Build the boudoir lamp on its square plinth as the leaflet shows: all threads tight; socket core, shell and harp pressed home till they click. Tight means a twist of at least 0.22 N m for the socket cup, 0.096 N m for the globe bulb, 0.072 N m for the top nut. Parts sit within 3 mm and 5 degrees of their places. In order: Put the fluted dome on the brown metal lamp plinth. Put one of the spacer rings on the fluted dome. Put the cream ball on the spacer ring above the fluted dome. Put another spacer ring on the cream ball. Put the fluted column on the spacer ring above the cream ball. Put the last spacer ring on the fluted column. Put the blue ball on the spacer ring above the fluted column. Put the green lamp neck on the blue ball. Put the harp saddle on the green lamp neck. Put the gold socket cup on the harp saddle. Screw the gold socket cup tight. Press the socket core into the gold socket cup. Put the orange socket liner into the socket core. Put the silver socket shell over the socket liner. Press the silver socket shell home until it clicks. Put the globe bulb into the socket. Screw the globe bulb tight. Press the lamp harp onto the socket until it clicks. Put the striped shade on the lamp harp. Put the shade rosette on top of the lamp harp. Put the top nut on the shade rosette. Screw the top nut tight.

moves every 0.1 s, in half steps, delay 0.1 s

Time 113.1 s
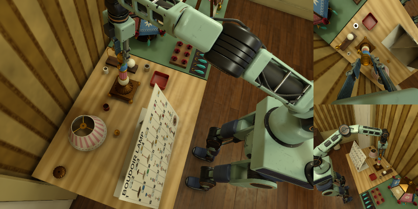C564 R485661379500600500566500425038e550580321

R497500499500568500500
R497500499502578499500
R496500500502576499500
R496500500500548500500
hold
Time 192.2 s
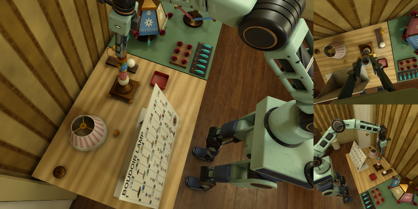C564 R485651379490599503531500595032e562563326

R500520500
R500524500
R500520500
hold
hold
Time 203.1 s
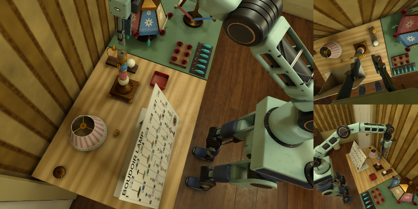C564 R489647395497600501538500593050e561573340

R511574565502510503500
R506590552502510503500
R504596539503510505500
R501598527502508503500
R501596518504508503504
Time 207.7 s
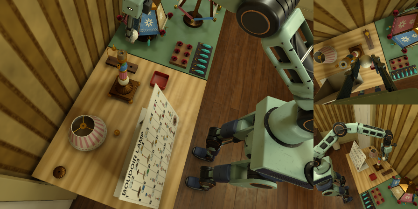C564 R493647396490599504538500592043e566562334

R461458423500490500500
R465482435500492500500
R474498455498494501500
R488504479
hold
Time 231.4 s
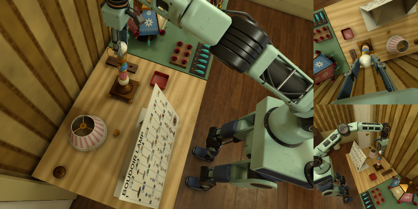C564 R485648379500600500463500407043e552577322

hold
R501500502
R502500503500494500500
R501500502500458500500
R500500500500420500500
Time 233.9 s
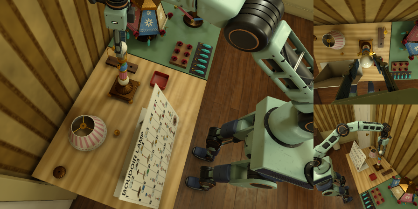C564 R485648379500600500512500599053e559570331

hold
hold
hold
R502500499500508500500
R502502499500544500500
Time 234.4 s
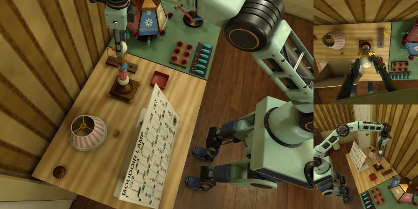C564 R485648379500600500511500599043e559570331

R500502500500584500500
R499502498501602497500
R501502497501604497500
R502502499502604499500
R502502499500604500500
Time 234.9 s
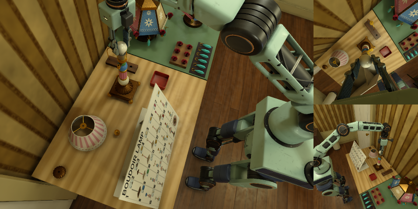C564 R485648379500600500581500558043e557571329

R499502498500604500500
R499502498502600499500
R499500498502562499500
R499500498500522500497
R500500500500504500497
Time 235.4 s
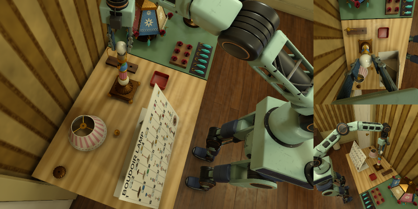C564 R485648379500600500599500487044e556572327

hold
hold
hold
R500500500500520500500
R500500500500536500500
R500500500500528500500
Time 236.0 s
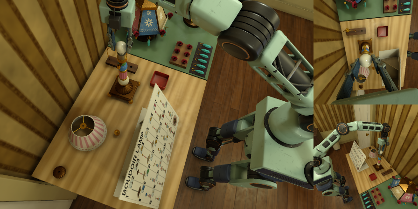C564 R485648379500600500597500476044e556572326

hold
hold
R501500502500502500510
hold
hold
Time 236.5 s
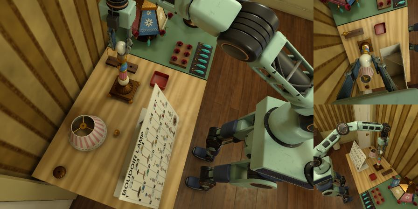C564 R485648379500600500595500468046e556572326

hold
R500496500
R500482500
R500464500502498499500
R502452508503488498497
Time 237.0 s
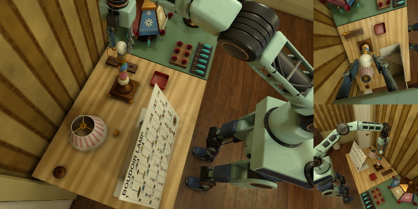C564 R485645379500600500595500468053e556572326

R504452516508478498495
R505468525511472499500
R503484526512468498500e498500492
R499494531512464498500e496502493
R493502532513464499496
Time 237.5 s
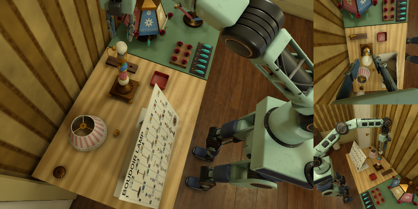C564 R486636384501600508599500488048e557571327

R492508534512464500500
R489512534510464501500
R487518535511464503500
R488522532511464503497
R487524530509464504500
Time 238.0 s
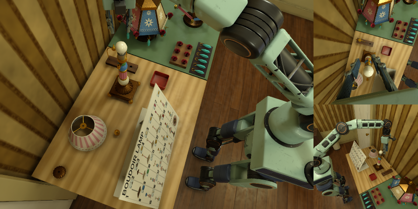C564 R483639393496598519597500523044e557571327

R487528530509464504500
R487532530509464504500
R487536526507462505500
R490538526506464506500
R490540526507464508496
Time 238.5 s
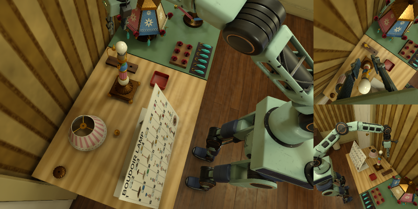C564 R480647401485596523583500556041e558570329

R488542523507464508500
R489542522506464506495
R490542524506464506500
R490544524505462509500
R491546521505462509500
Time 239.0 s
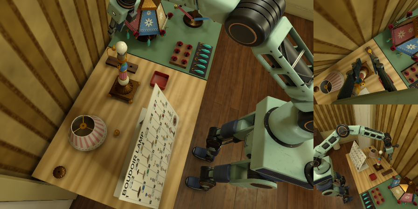C564 R477660409470593521556500583036e561571339

R491544521504464507496
R489544522502464508500
R489544522500462509500
R490544524501462511500
R491544521501464511495
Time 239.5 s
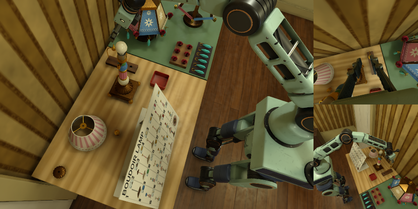C564 R474672415458590510524500597032e565579354

R492544518500464509500
R492540518499466507500
R493532516501474506500
R494520510500484504500
R497510504499492503500
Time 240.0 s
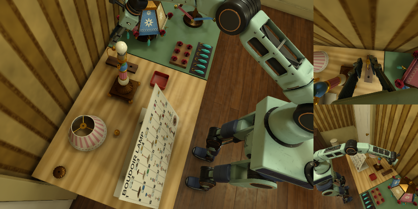C564 R472683420451587498495500600027e567594365

hold
hold
hold
hold
R500512500
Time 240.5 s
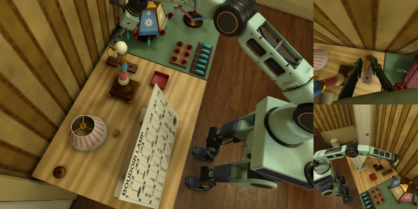C564 R472684420450587496493500600027e568595366

R499526498
R499536498
R500538500
R500532500
R500522500
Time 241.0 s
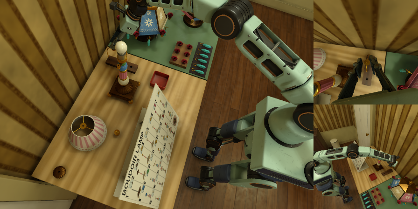C564 R472691420450587496493500600027e567599366

R500512500
hold
hold
R500498500500500500473
hold
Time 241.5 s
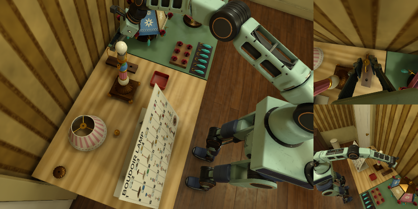C564 R472694420450587496493500600027e567601367

hold
hold
hold
hold
hold
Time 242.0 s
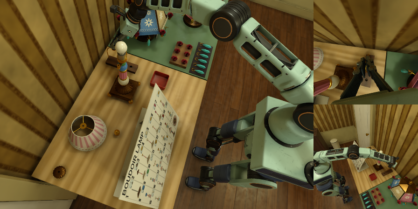C564 R472694420450587496493500600004e567601367

hold
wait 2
R500482500
R501460497500502500500
R501438493500510500500
R498430488500520500500
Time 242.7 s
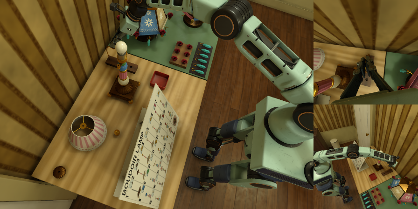C564 R472689420450587497494500600004e567597366

R495432482500528500500
R496440477501534497500
R494446473501538497500e482436432
R494448473500538500500e480446428
R494448473500538500500e483454429
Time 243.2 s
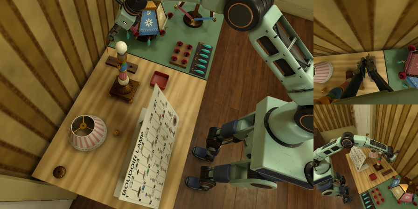C564 R470670414451587512525500597004e565574349

R495450475501536497500
R494452473501536497500
R494454469500538500500
R496452468500540500500
R497452470500538500500
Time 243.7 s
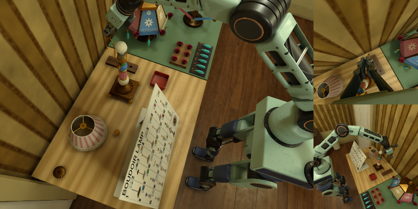C564 R469657406459587528557500582004e561567330

R495452471502538499500
R497454470502538499500
R498456469500538500500
R498454469500540500500
R500456468502538499500
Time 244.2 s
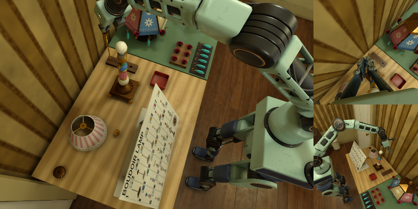C564 R468645398470586540580500560004e557566317

R502458467502538499500
R505456468500538500500
R505456468500538500500
R509456467500538500500
R519460464499536498500
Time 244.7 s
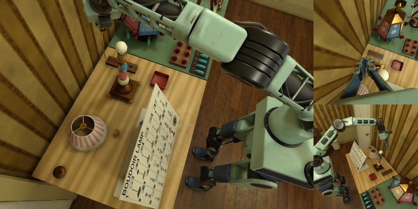C564 R469631388488586549597500524004e553572308

R544470464499526498500
R565484468500514500500
R566492474e537450440
R547498482e528468459
R523504492
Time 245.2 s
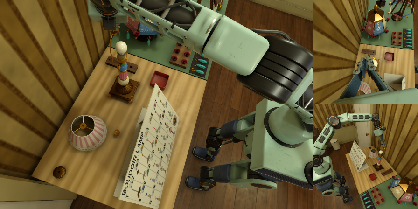C564 R482625379495586550600501508004e560563295

R506502499499500498500
hold
R500500500
hold
R502506499
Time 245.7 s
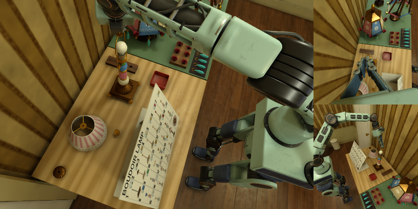C564 R484626379496587550600500508004e560562295

R503514501
R502516499
R502514499
hold
hold
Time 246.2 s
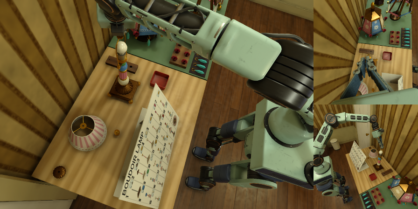C564 R484629379496587550600500508004e560563294

hold
R500508500
R500518500
R500520500
R500516500
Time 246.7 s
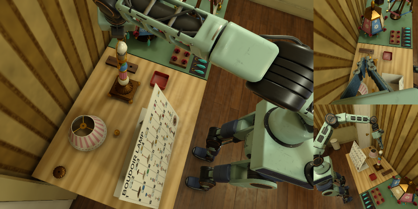C564 R484631379496587550600500508004e560563294

R500516500
R500520500
R498520501
R498520501
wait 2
R498508501
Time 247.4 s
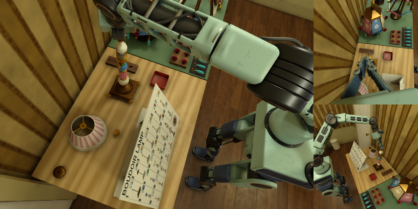C564 R485632379495586550600501508004e560563294

R498498501
R500496500
hold
hold
R500496500500500500517
hold
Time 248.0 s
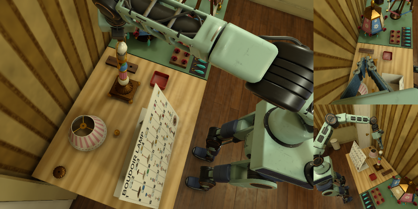C564 R485632379496587550600500508004e560563294

hold
hold
hold
R500502500
R501492497
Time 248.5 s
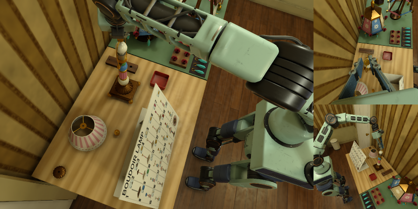C564 R485631379496587550600500508023e560563294

R500478491
R500474472498494501500
R500482443496482500500
R496502420492474498497
R489526412491468496500
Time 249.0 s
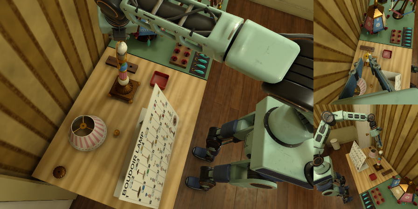C564 R484627367491588546598500519023e566557290

R481548417491466496496
R475562422489466497500
R471568432489466497500e497506490
R467576438491468496500e486514496
R465582442493468495500e480520505
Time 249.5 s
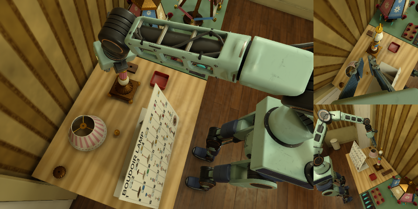C564 R478642349482592535588500547019e568556286

R464580449493468495500e476524511
R464582452491468496497e471530514
R463582454491468496500
R464582456493468495500
R462584457494468494500
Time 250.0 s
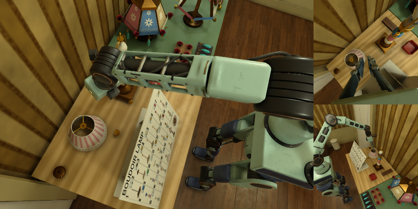C564 R468665335478595523570500571016e561564289

R461584455494470494500
R461586455493470495500
R462582457494470494500
R465576462495470496497
R470564467495476496500
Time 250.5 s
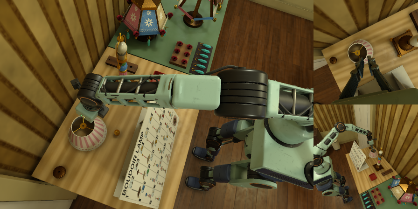C564 R456690322480597511544499590015e548584295

R477546476498484497500
R486526487499488498500
R494510494
hold
hold
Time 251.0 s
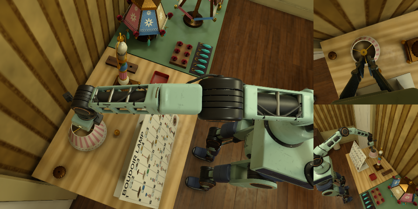C564 R453697318481598508536500593013e545592297

R496516500
R493534499
R495538498500498500500
R498530501
R500516500
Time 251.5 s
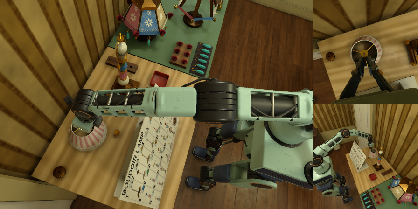C564 R452704318481598508535500594013e543597298

hold
hold
R500498500500500500487
hold
hold
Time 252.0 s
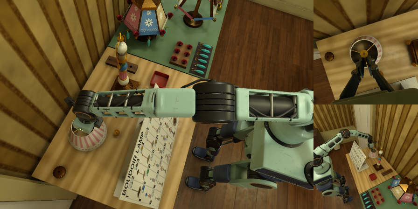C564 R452705318481598507535500594010e543597298

hold
hold
R500500500
hold
hold
R500482500
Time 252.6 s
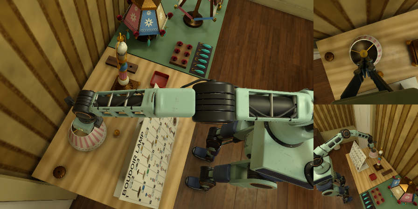C564 R452705318481598507535500594001e543598298

R501460502
R506434506501504502500
R509416511501506502500
R512404516500508500500
R514400522500508500500e523442496
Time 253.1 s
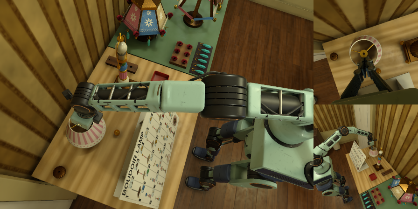C564 R453689320480598508538500592001e548584297

R517400522500508500500
R516400521500508500500
R516398525503510501500
R516398525503510501500
R518402524500508500500
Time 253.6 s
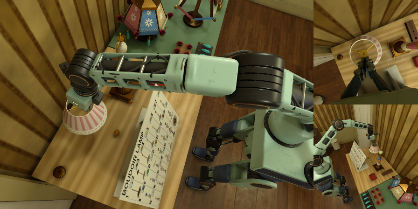C564 R458661326480597511546500589001e556569297

R516400525500508500500
R517400527500510500500
R519400526501510502500
R521402529501510502500
R522402531502510499500
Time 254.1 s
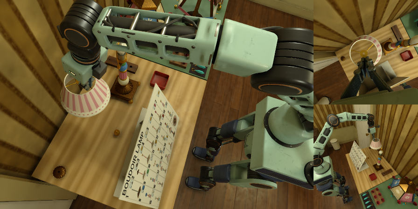C564 R462636332480597512553500585001e561560300

R524406535502510499500
R527408540500510500500
R533412546500510500500
R537418553500512500500
R541432560500514500500
